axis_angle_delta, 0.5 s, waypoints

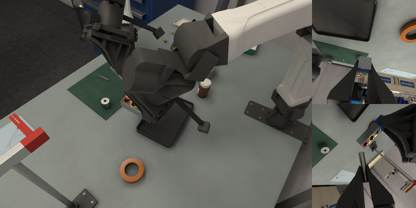R 301 -123 186, 67 21 -71, 28 82 51, 12. L 333 -7 118, -3 -57 -82, 100 -3 -2, 24. Camera 582 162 559, -52 -32 -80, -54 84 2

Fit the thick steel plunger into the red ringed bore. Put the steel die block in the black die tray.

right position: 0.9 1.8 0.5; rotation: -0.54 -0.44 0.72 20.4; gripper: 0.2
left position: 0.0 0.0 0.0; rotation: 0.74 0.10 -0.66 0.1; gripper: 1.4
